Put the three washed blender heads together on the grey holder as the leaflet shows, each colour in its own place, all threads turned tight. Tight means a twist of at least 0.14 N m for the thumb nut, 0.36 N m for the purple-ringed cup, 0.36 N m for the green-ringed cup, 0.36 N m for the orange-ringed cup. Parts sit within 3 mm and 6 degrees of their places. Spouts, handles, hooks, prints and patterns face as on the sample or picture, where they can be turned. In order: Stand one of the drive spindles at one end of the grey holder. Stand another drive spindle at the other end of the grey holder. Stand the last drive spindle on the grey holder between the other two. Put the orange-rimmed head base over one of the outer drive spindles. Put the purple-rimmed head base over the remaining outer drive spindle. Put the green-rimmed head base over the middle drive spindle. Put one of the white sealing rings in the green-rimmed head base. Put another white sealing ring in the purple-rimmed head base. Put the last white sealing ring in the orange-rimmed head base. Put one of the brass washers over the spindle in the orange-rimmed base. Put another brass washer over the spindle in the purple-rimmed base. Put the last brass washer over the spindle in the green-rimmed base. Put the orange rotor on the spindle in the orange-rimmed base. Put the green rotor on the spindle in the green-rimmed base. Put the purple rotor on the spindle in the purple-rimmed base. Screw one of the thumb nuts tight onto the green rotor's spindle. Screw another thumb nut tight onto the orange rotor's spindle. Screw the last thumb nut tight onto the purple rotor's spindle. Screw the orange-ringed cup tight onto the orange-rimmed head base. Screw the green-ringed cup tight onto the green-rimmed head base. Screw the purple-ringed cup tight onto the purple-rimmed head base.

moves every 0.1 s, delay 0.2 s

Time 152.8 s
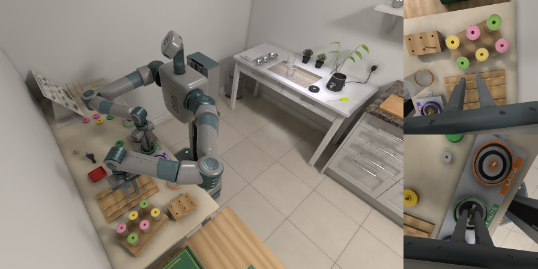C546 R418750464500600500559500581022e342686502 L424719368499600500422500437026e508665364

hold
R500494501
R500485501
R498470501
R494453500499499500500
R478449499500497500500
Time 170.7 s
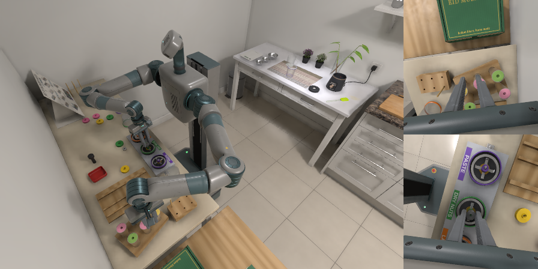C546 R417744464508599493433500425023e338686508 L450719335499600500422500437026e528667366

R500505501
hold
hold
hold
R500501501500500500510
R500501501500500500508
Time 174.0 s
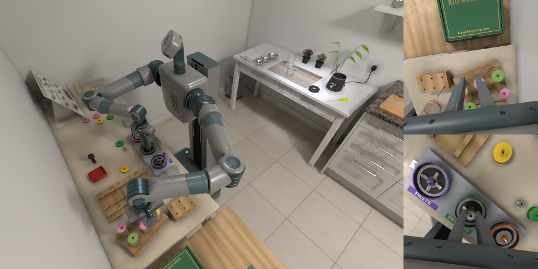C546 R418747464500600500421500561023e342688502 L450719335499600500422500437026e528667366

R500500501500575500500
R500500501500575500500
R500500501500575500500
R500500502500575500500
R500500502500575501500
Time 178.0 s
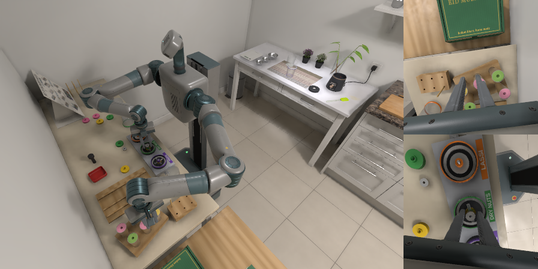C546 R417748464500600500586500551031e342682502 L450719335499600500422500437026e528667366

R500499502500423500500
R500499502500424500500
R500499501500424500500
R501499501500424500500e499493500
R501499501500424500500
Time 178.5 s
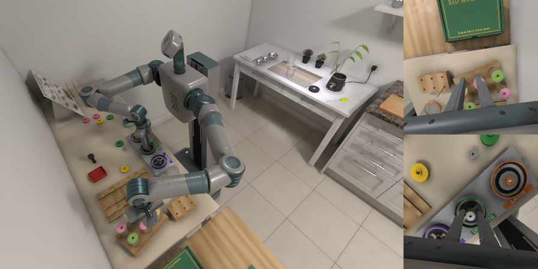C546 R417747464500600500498500600031e342680502 L450719335499600500422500437026e528667366

R500499501500424500500
R500499501500424500500
R500500501500424500500
R500500501500424500500
R500500502500423500500e500493500
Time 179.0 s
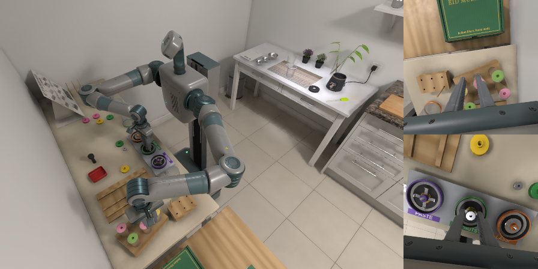C546 R417747464500600500408500539031e342678502 L450719335499600500422500437026e528667366

R500499502500423500500
R500499502500424500500
R500499501500424500500
R500499501500435500500
R500499501500456500500
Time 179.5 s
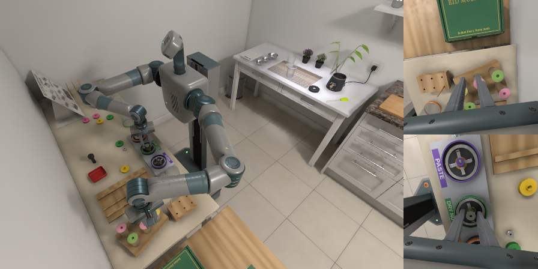C546 R417748464500600500415500448031e342675502 L450719335499600500422500437026e528667366

R501499501500477500487
hold
hold
hold
R500500502499511500500
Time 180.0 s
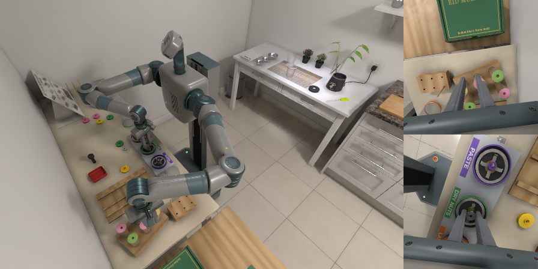C546 R417747464500600501441501419023e342675501 L450719335499600500422500437026e528667366

R500500502499533500500
R500500502499554500500
R500500501500568500500
R500500501500574500500e500504500
R500500501500576500500
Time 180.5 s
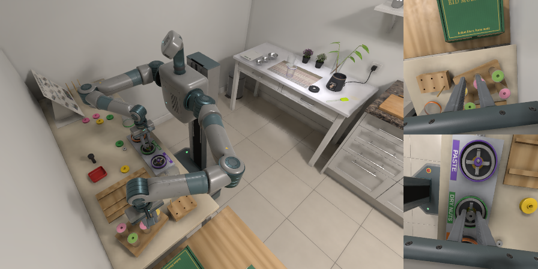C546 R417748464500600500411500455023e342676502 L450719335499600500422500437026e528667366

R500500501500576500500
R500500501500576500500
R500500501500576500500e500503500
R500500501500576500500
R500500501500576500500
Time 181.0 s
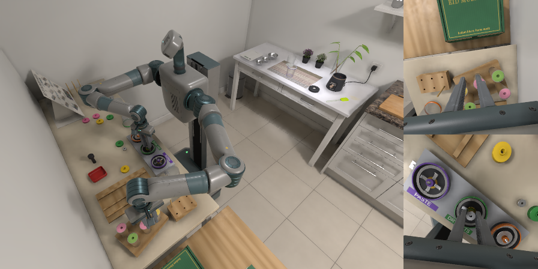C546 R417748464500600500422500563023e342678501 L450719335499600500422500437026e528667366

R500500502500577500500
R500500502500577500500
R500500502500577500500
R500500502500576500500
R500500502500576500500
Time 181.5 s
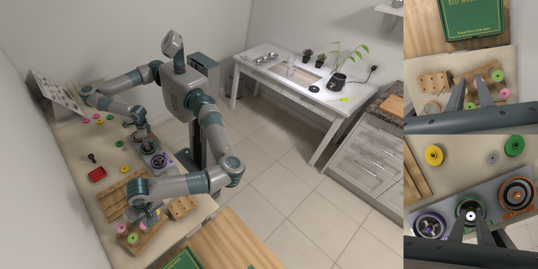C546 R417748463500600500506500600023e342680502 L450719335499600500422500437026e528666366

R500500502500576500500e501505500
R500500502500576500500
R500500502500577500500
R500500502500577500500
R500500502500577500500
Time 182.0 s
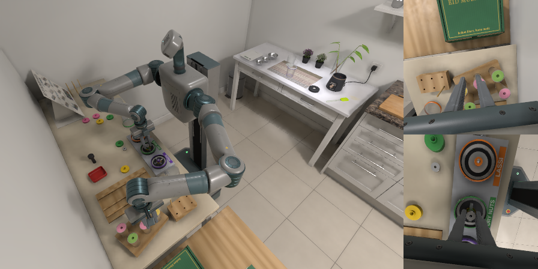C546 R417748463500600500594500534023e342682502 L450719335499600500422500437026e528666366

R500500502500576500500e500505500
R500500502501576500500
R500500502501576500500
R500500502501577500500
R500500502500577500500
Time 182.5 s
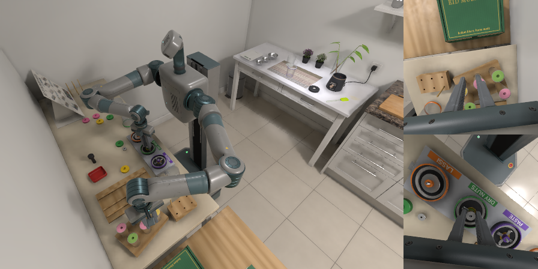C546 R417748463500600500583500444023e342684502 L450719335499600500422500437026e528667366

R501500502500577500500
R501500502500571500500
R501500502500550500500
R500500501500528500500
hold
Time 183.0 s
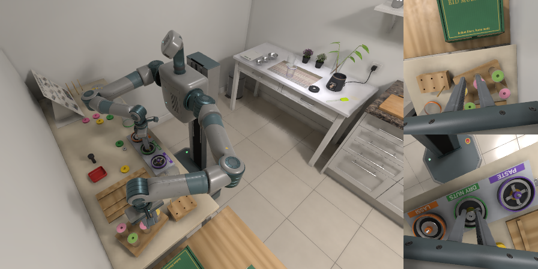C546 R417748464500600500495500400023e342688502 L450719335499600500422500437026e528667366

hold
hold
hold
R500500502500500500510
R501500502500500500507
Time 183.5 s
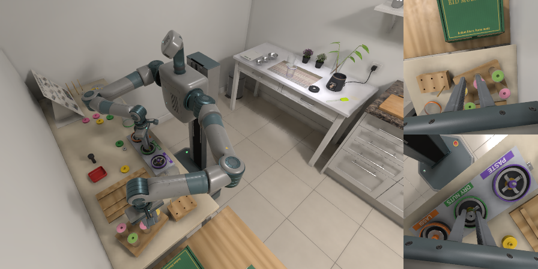C546 R417748464500600500489500401026e342688502 L450719335499600500422500437026e528667366

hold
R501499501
R500499501500495500500e500489499
R500499501500474500500e498476499
R500499501500452500500
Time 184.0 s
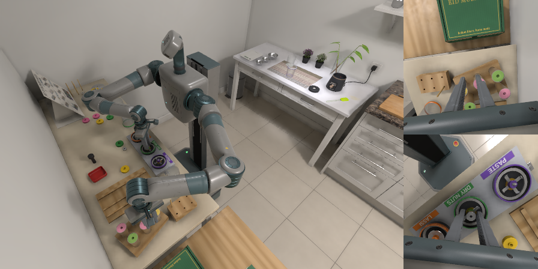C546 R418748464500600500490500400030e342688502 L450719335499600500422500437026e528667366

R500499501500435500500e498482500
R500499501500428500500
R500499502500425500500
R500499502500424500500
R501499502500424499500
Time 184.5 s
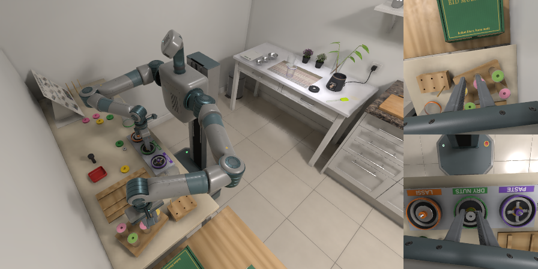C546 R417748464500600500565501424030e342680501 L450719335499600500422500437026e528666366

R501499501500424499500e500494500
R500499501500423500500
R500499501499423500500
R500499501500423500500
R500500502500424500500
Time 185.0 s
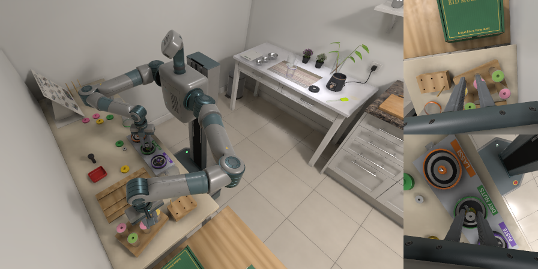C546 R417748464500600500595500530030e342678501 L450719335499600500422500437026e528667366

R500500501500424500500e500495500
R500499501500424500500
R500499501500423500500
R500499501500423500500
R500499502500423500500
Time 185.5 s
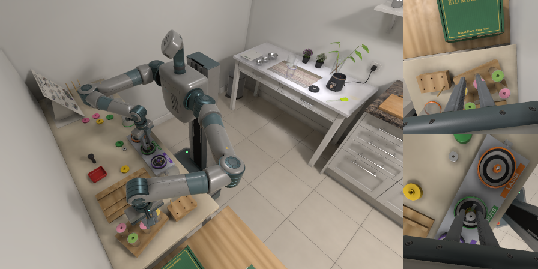C546 R417748464500600500521500598030e342676501 L450719335499600500422500437026e528667366

R500499502500424500500
R500499502500424500500e500495500
R500499501500424500500
R500499501500424500500
R501500501500423500500
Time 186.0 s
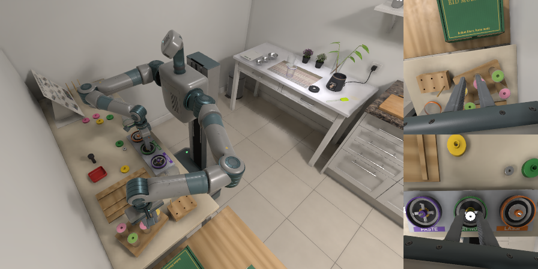C546 R417748464500600500433500574030e342674501 L450719335499600500422500437026e528667366

R500500501500423500500
R500499501500423500500
R500499501500424500500e500494500
R500499502500424500500
R500499502500425500500
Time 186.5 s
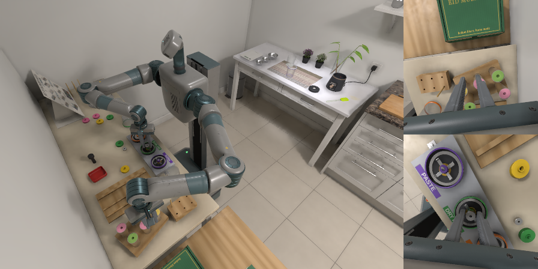C546 R417748464500600500403500478030e342673501 L450719335499600500422500437026e528667366

R501499502500442500500
R501499501500465500488
hold
hold
hold
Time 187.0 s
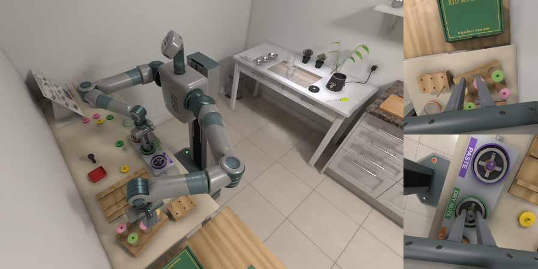C546 R417748464500600501441501419024e342672501 L450719335499600500422500437026e528667366

R500499502499502500500
R500499502499519500500
R500499501500542500500
R500500501500561500500
R500500501500571500500e500502500
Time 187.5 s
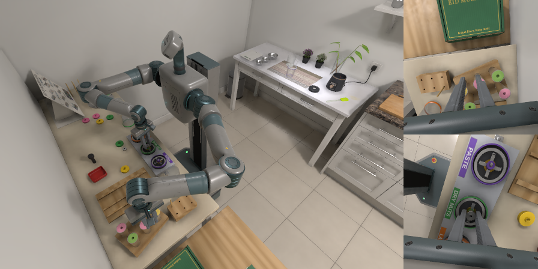C546 R417748464500600500429500430024e342673501 L450719335499600500422500437026e528667366

R500500501500574500500
R500500501500576500500
R500500501500576500500
R500500501500576500500
R500500501500576500500
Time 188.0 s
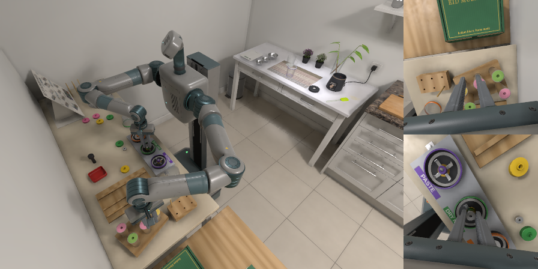C546 R418748464500600500406500533024e342674501 L450719335499600500422500437026e528667366

R500500502500577500500
R500500502500577501500e499501500
R500500502500577500500
R500500502500576500500
R500500502500576500500
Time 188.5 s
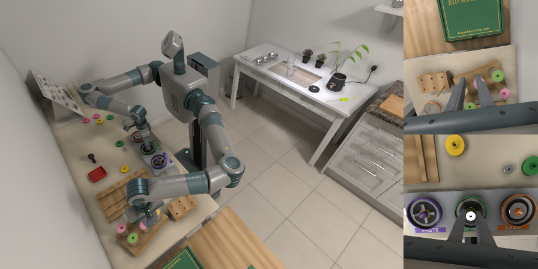C546 R418748463500600500482500598024e342675501 L450719335499600500422500437026e528667366

R500500502501576500500
R500500502501577500500
R500500502501577500500
R500500502500576500500
R500500502500576500500e499504501
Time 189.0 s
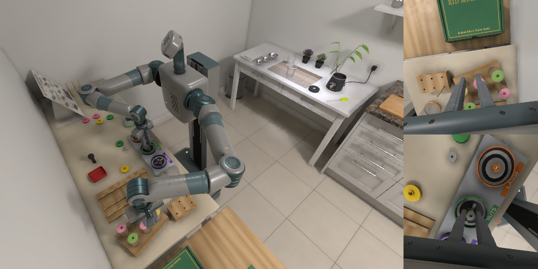C546 R417748463500600500570500572024e342677501 L450719335499600500422500437026e528667366

R500500502500576500500
R500500502500577500500
R500500502500577500500
R500500502500577500500
R500500502500576500500
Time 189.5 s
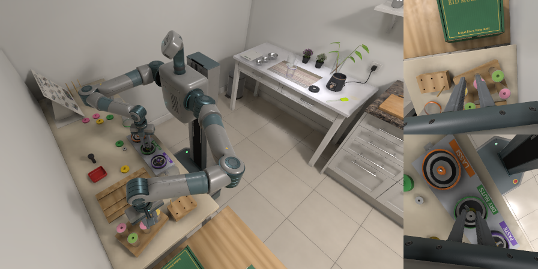C546 R417748464500600500597500475023e342679502 L450719335499600500422500437026e528667366

R500500502500576500500
R500500502500576500500e502504499
R500500501500576500500
R500500501500564500500
R500500501500542500500
